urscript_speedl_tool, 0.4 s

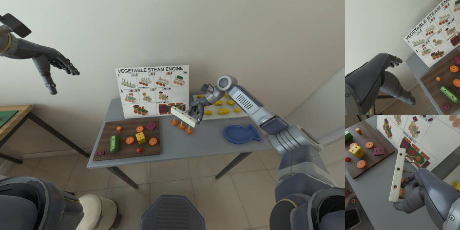R 113 480 387, -20 81 -55, -57 36 74, 28, tips 16 14 124, 15 70 124, 6 45 62, -10 43 56, -22 42 51. L -371 220 352, 0 100 0, -3 0 -100, 96, tips 15 12 123, 21 -106 124, 4 -106 125, -13 -107 122, -28 -104 102. Base. Camera 578, 0 75 66, 100 0 0

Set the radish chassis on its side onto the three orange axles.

speedl(in_tool([-0.008, 0.003, 0.011, 0.06, -0.05, -0.05]), a=5) # right
rq_move(220) # right
set_thumb([0.000, 0.000, 0.000]) # right
set_index([0.000, 0.000, 0.000]) # right
set_middle([0.000, 0.000, 0.000]) # right
set_ring([0.000, 0.000, 0.000]) # right
set_little([0.000, 0.000, 0.000]) # right
speedl(in_tool([0.000, 0.000, 0.000, 0.00, 0.00, 0.00]), a=5) # left
rq_move(0) # left
set_thumb([0.000, 0.000, 0.000]) # left
set_index([0.000, 0.000, 0.000]) # left
set_middle([0.000, 0.000, 0.000]) # left
set_ring([0.000, 0.000, 0.000]) # left
set_little([0.000, 0.000, 0.000]) # left
set_base([0.000, 0.000, 0.000])
